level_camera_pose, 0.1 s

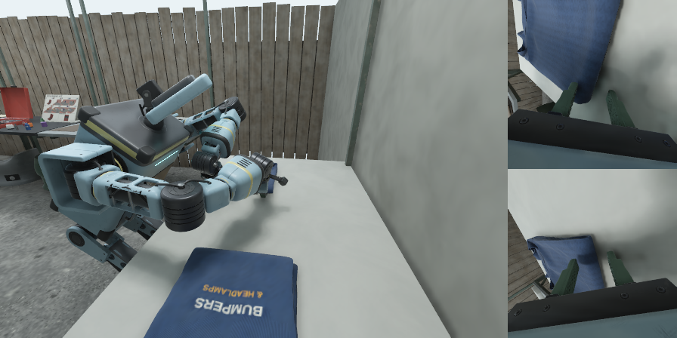R 41 449 837, 10 77 63, -13 64 -76, 50. L -151 449 867, 11 77 63, -13 64 -76, 50. Base. Camera 481, 0 39 92, 100 0 0
R510612459510577563487564424050 L462612467511577563487564424050 B500500500

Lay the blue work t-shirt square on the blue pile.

R511613462510577563487564424050 L463613469510577563487564425050
